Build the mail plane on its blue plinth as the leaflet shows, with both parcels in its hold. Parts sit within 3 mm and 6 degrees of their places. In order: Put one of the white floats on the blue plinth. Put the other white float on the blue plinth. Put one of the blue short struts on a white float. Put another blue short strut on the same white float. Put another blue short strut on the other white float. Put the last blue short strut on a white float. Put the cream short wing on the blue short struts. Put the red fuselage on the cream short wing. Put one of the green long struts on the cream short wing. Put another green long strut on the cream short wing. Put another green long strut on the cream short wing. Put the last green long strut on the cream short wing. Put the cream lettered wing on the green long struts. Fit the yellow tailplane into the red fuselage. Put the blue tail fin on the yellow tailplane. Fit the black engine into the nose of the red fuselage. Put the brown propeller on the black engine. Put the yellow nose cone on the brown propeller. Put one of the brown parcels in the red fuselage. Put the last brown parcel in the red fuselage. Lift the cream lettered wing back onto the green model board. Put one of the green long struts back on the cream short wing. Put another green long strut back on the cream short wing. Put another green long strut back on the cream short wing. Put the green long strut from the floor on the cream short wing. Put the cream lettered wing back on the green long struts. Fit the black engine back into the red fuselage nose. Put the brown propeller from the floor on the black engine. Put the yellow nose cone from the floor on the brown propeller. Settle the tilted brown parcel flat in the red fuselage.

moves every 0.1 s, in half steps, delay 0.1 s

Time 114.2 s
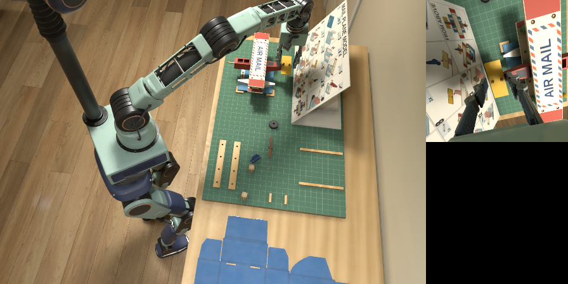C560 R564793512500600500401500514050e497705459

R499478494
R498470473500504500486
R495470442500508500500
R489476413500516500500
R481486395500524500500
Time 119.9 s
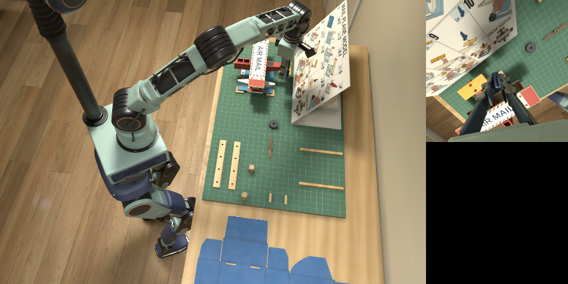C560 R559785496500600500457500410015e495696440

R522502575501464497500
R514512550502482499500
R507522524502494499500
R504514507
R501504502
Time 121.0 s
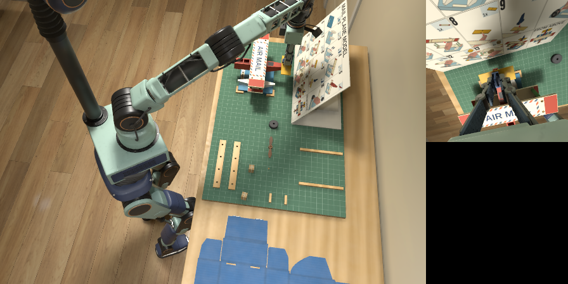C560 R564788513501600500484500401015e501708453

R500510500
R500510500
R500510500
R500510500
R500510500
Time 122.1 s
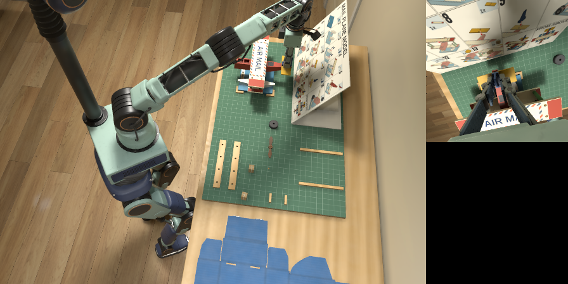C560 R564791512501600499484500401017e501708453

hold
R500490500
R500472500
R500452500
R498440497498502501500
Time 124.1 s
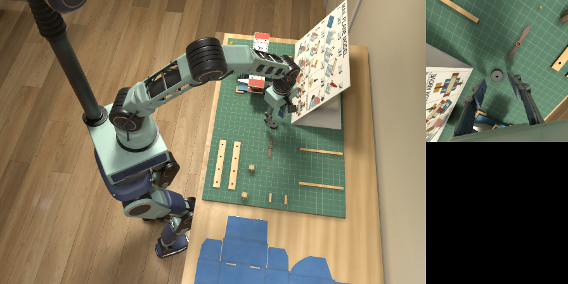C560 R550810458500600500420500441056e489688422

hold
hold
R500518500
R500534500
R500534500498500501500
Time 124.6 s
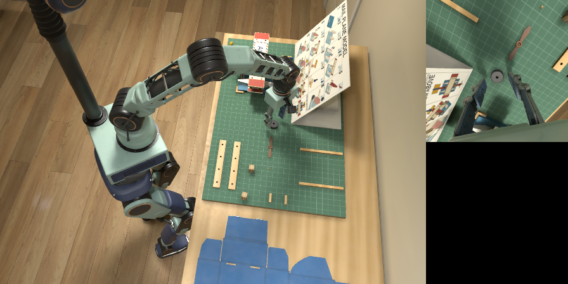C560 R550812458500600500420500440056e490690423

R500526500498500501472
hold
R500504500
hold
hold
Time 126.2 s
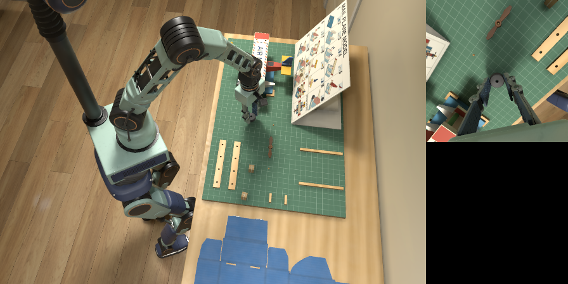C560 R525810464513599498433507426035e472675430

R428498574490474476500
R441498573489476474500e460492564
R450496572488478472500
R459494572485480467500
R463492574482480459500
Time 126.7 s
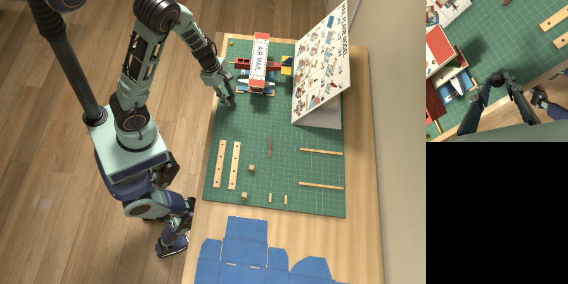C560 R505809487541591493459511410035e456671453

R468490578482480450500
R475490574480484444500
R479490566480488440500
R484490561478490436500
R487488555477492432500
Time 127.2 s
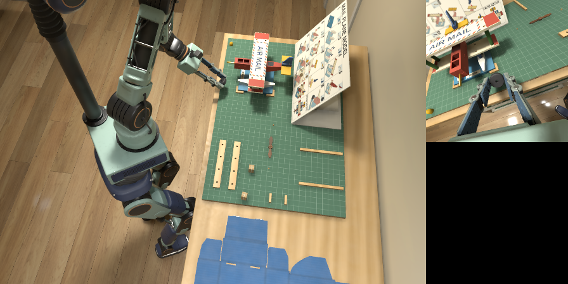C560 R498807505577562487477509403035e455683480

R491488550477494432500
R494488553480496437500
R500490549485498448500
R510492536490500468500e455568541
R519496519495500484500e471530518
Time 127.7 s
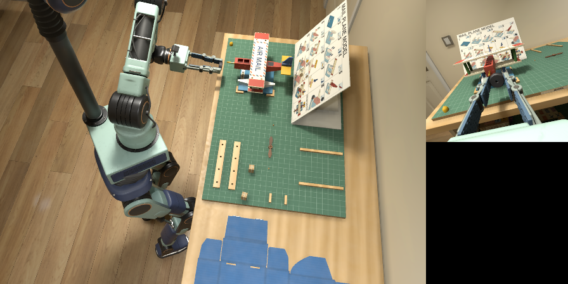C560 R495803521599504485485501401035e439718512

R513498506
R507500500
hold
hold
hold
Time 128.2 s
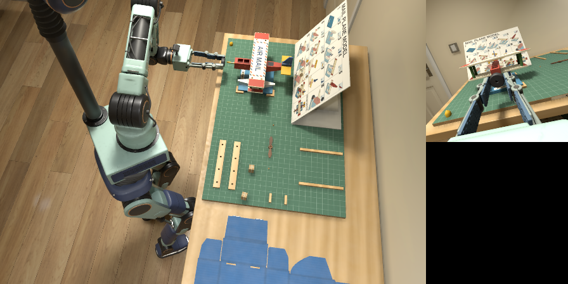C560 R498802523599499485485501401035e438718512

R504500502
R508498502
R512498500
R512500500
R511500498
R511500498
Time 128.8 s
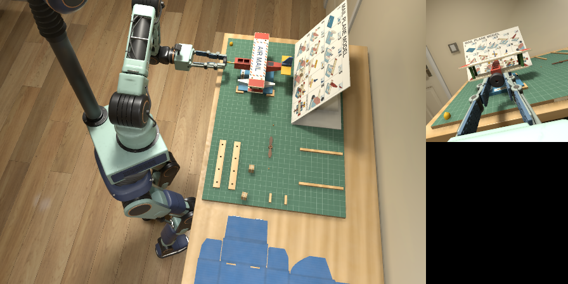C560 R500802523599500485485500401035e439718512

R506500499
hold
R500500500
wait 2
R504500500
R509500499
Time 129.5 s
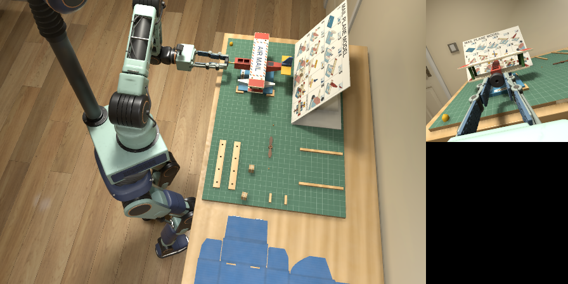C560 R501802523599500485485500401035e439718512

R511500498
R511500498503500501500
R511500498
R512500497
R512500497
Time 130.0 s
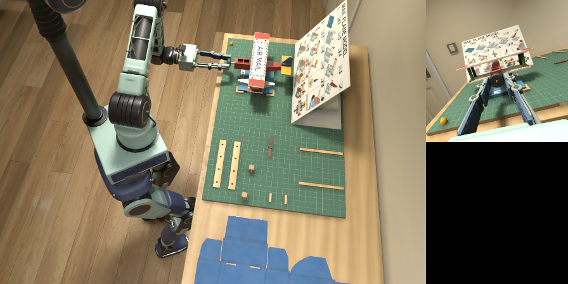C560 R504802522599500485485502401035e441718512

R511500498
R509500499
R507500500
R507500500
R506500499
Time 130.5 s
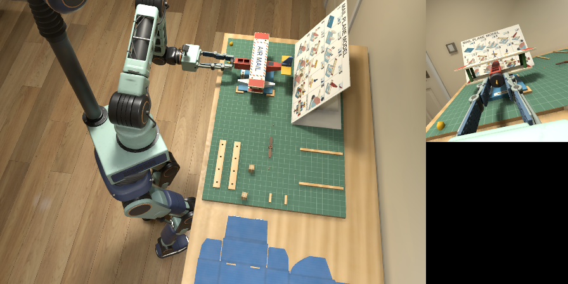C560 R507802522599500485485502401035e442718511

hold
hold
R501502502500498500513
hold
R500500500
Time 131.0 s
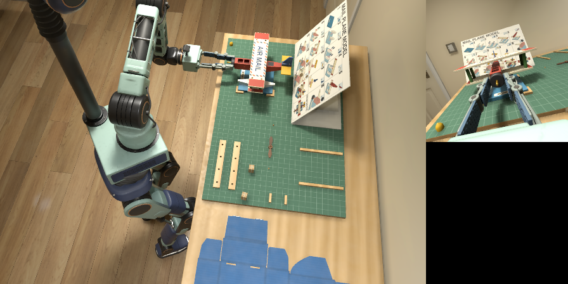C560 R508802522599500485485502401038e442718511

hold
hold
R487500501
R472500503
R456500505
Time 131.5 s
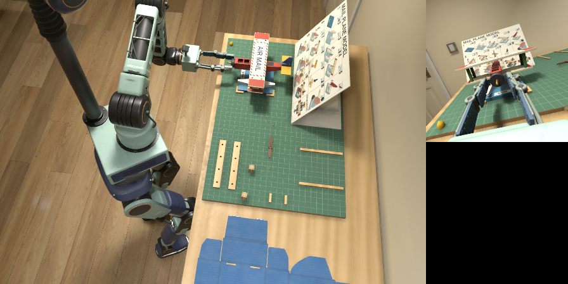C560 R506802522599500486486502401048e442718511

R447500504501502502500
R450502491505502516500
R461504470511500533488
R476504453517502548500
R488504449522506559500
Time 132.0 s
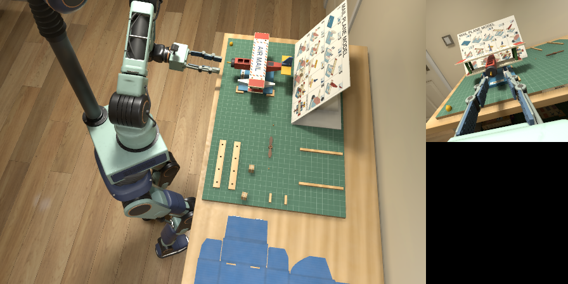C560 R494803519597518486485505401042e438710508

R498506447526508566500
R504506449528512565500
R509504445530516561500
R513504441531522558500
R518504433528526553500
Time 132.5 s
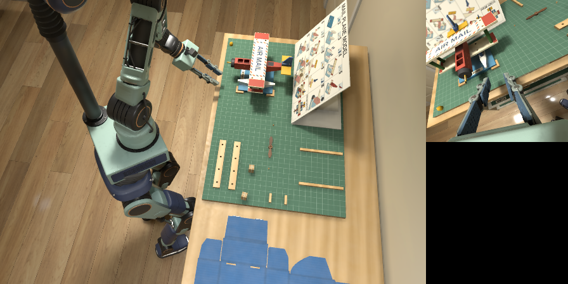C560 R495805502565575490465518408036e450675468

R524502427527530549500
R532502422526536543500
R542502418525540537500
R553502414522546533500
R558500411519548528500
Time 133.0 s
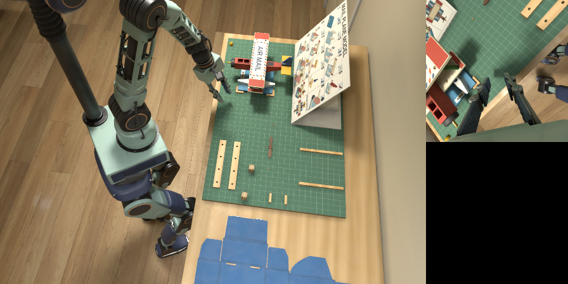C560 R503805482532595495433519429036e450668447

R563500408515552524500
R570502404511554522500
R573504409509554518500
R576504409508556516500
R580504412506554513500
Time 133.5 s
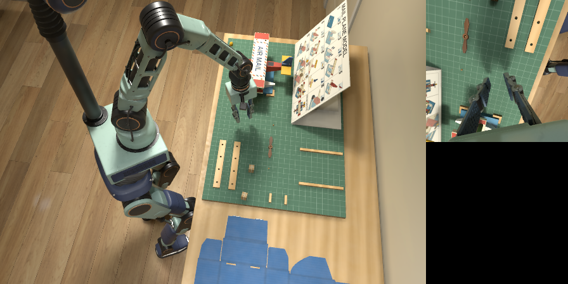C560 R522806456509600498404508473036e461670433

R582506415503552510500
R577512423502544508500
R571516436500532504500
R552520454498518501500
R529522475
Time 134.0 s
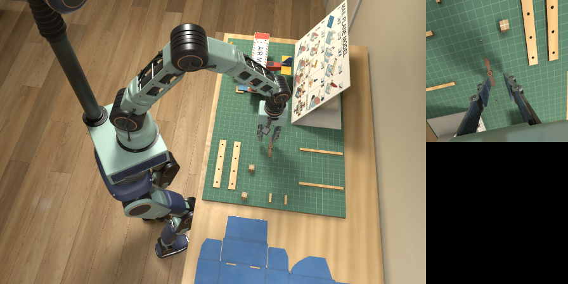C560 R544809435499600500401499514036e480681424

R511518491
R503508498499500498500
hold
hold
R499514503
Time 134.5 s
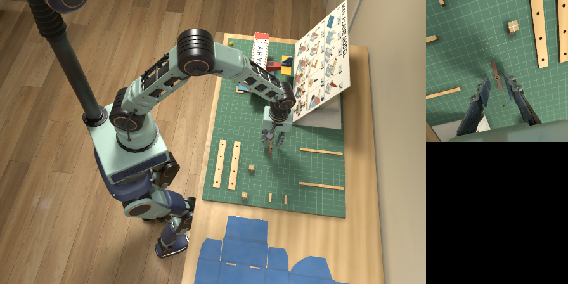C560 R545811433500600499401500515036e482682423

R499526503502502499500
R498528501
R500518500500500500474
R500510500
hold
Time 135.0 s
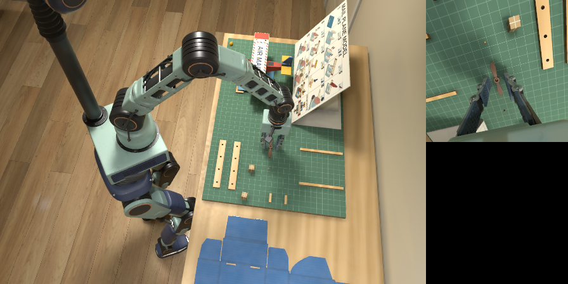C560 R545817434500600500401500516033e484684423

hold
hold
hold
R500496500
R498484501500500500490
R493470504
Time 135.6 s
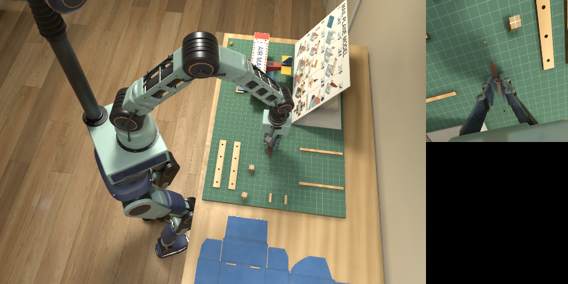C560 R545816433500600500401500515015e484684423

R470466520499500498500
R448472541
R427480565499500494500
R416486581499500491500
R414490590498500489500
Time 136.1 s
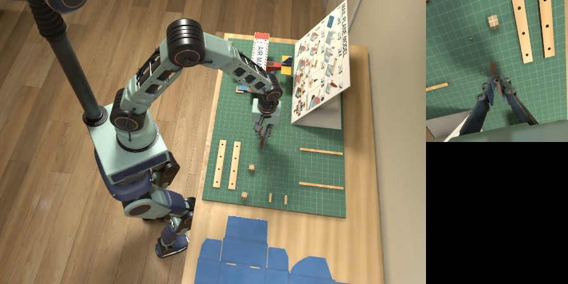C560 R535810442503600499401503515015e474676428

R417494595498500489500
R425496597499500487500
R433496597500500484500
R441496592499500482500
R450498584498500480500
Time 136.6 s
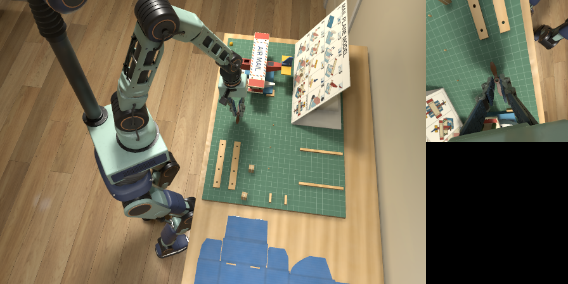C560 R512808471519598497403519515015e454669444

R460498573498500480500
R467498565498500480500
R473498559498500478500e474504542
R476498557496500474500e476508545
R478496556496502470500
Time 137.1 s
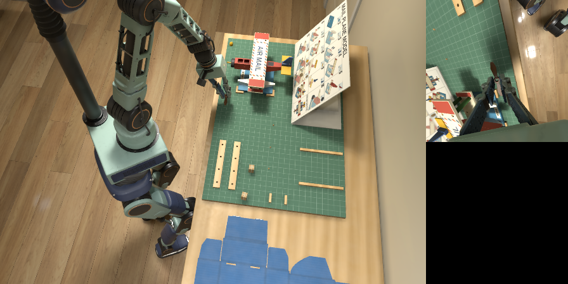C560 R503807488536593495408537514015e447669454

R479496557496502463500
R480494559493500453500
R484494561492500444500
R489492558492500437500
R490492553492500432500
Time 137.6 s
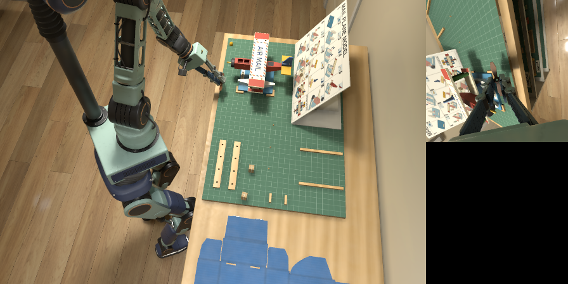C560 R497806504569571489429570510015e438676476

R491492547492500430500
R493492546490500429500
R497492546490500438500
R501494544492500449500
R511496530496500467500
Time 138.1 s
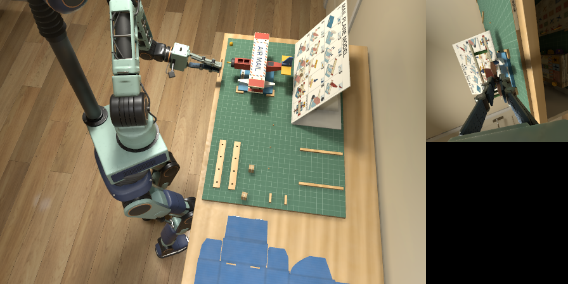C560 R495803520598511485489599502015e419714511

R519498516498500485500
R515498505
hold
hold
R502500499
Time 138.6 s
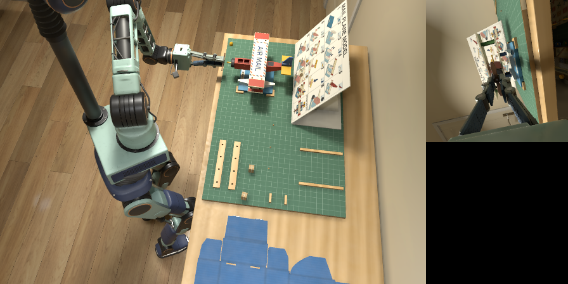C560 R498802523599499485501600501015e418718513

R504500500
R506500499
R506500499503498501500
R506500499
R509500499
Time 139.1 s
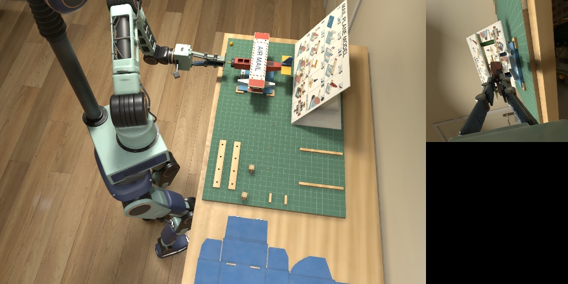C560 R499802523599500485500600502015e419718513

R511500498
R512500497
R511500498
hold
hold
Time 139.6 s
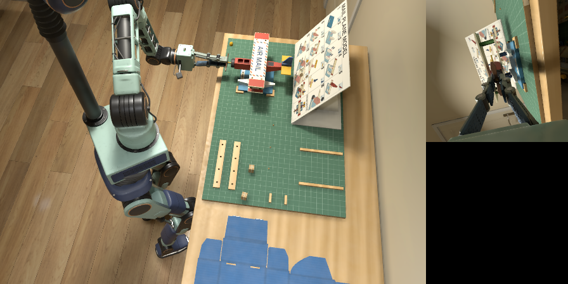C560 R502802523599500486500600502015e420718513

hold
R504500500
R509500499
R511500498
R509500499
R509500499
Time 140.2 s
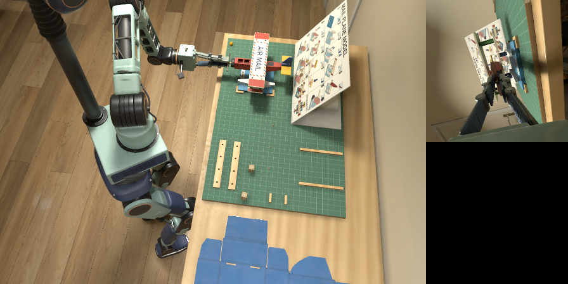C560 R503802523599500486500600502015e421718513

R509500499
hold
R502502499
hold
R500502500
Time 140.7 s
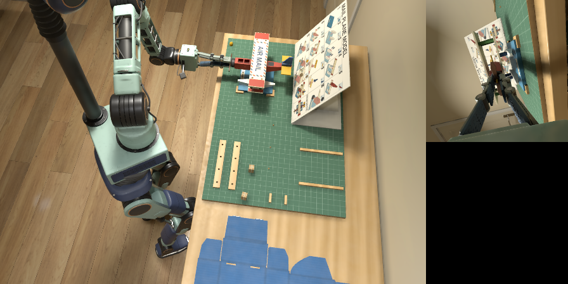C560 R505802522599500486500600502015e422718513

hold
hold
R500500500500500500513
hold
hold
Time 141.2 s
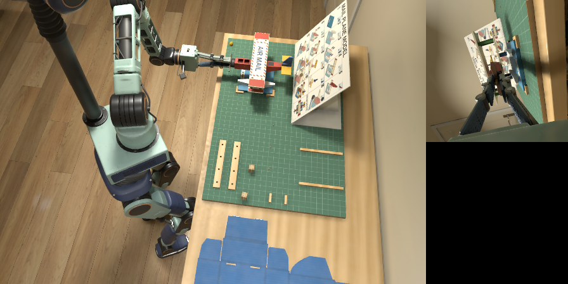C560 R505803522599500486500600502016e422718513

hold
R494500501
R479500504
R463500508502500503508
R455502518507500512500
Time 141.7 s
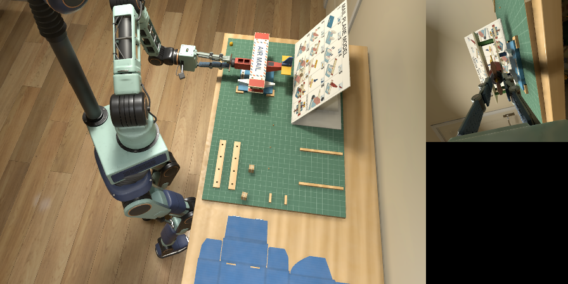C560 R503803523599500486500600502028e421718513

R458504528517502525500
R476504538529506541500
R498506543536508551500
R511506545539510556500
R514504543539514556500
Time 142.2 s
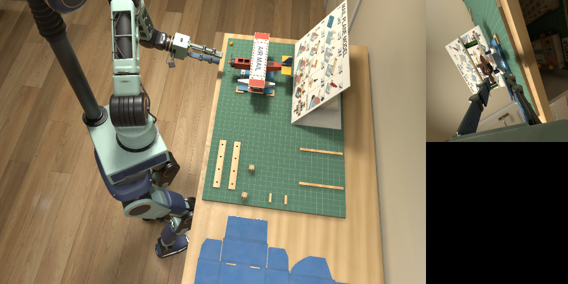C560 R495804532592536486468591526036e428698501

R517502548539520556500
R521504546538522554500
R523504549535526554500
R524502547532530553500
R527504549529532552500
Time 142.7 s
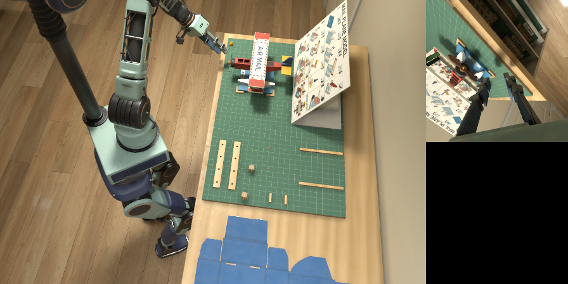C560 R501805545559580491440551562036e449688488

R530504550528536553500
R530504550523540554500
R528504551518540550500
R529508548513536544500
R524514539508526533500
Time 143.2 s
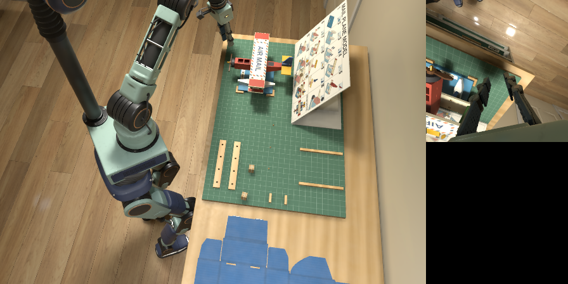C560 R509805559513599498455507589036e472701487

R516518526503514517500
R508518514501506506500
R501512506
hold
hold
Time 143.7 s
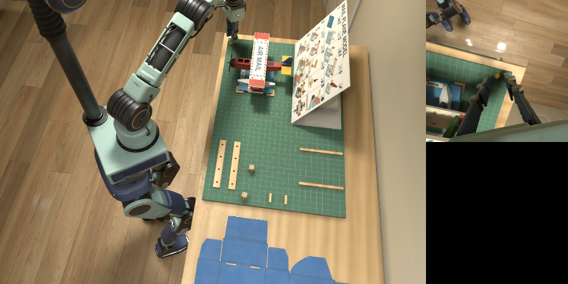C560 R512808564500600500464500593036e477708489

hold
R502522499
R503542501501500497500
R501542502
R498528501500500500474
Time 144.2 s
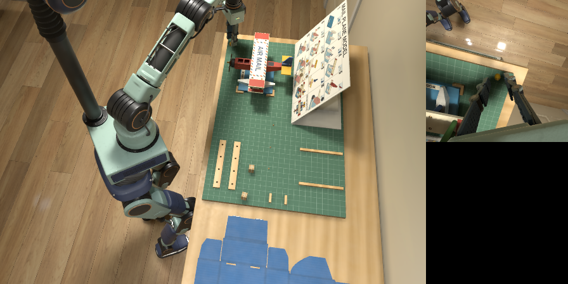C560 R513813564501600500463500593036e478710490

R499516498
hold
hold
hold
hold
